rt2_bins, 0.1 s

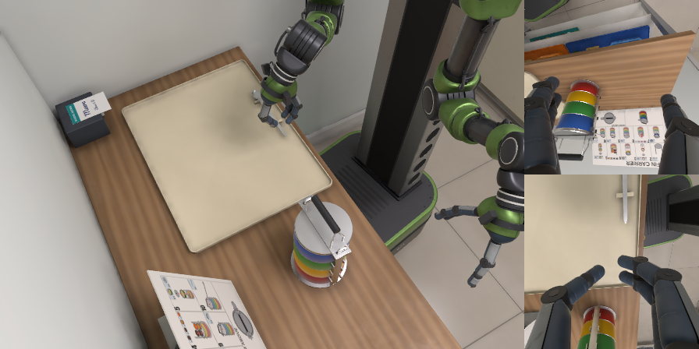R 396 -35 168, -2 1 -100, -99 16 2, 17, tips 0 -18 145, 12 16 146, -12 17 146. L 343 477 203, 38 -19 -91, 45 89 0, 126, tips 0 75 145, 12 -74 147, -12 -74 147. Base. Camera 879 571 1139, -30 -44 -85, -79 62 -4

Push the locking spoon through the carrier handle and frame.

0 121 113 118 128 128 128 220 128 128 128 128 128 128 128 128 128 128 128 128 128 128 128 0 128 128 128 128 128 128 128 128 128 128 128 128
